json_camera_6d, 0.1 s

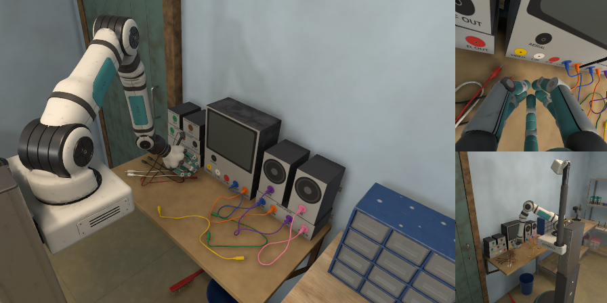R -149 73 1263, 64 49 60, 9 72 -69, 15, tips 0 -16 147, 15 -5 146, 9 13 147, -9 12 147, -15 -5 146. Base. Camera 853, 7 -83 -55
{"arm": {"position": [-0.149, 0.073, 1.263], "rotation": [0.767, -0.488, -0.417, 0.085, 0.722, -0.687], "gripper": 0.015, "thumb": [0.000, -0.016, 0.147], "index": [0.015, -0.005, 0.146], "middle": [0.009, 0.013, 0.147], "ring": [-0.009, 0.012, 0.147], "little": [-0.015, -0.005, 0.146]}, "base": [0.000, 0.000, 0.000]}

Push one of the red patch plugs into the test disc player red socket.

{"arm": {"position": [-0.186, 0.064, 1.300], "rotation": [0.776, -0.449, -0.443, 0.021, 0.721, -0.693], "gripper": 0.015, "thumb": [0.000, -0.016, 0.147], "index": [0.016, -0.005, 0.146], "middle": [0.009, 0.013, 0.147], "ring": [-0.009, 0.013, 0.147], "little": [-0.015, -0.005, 0.146]}, "base": [0.000, 0.000, 0.000]}
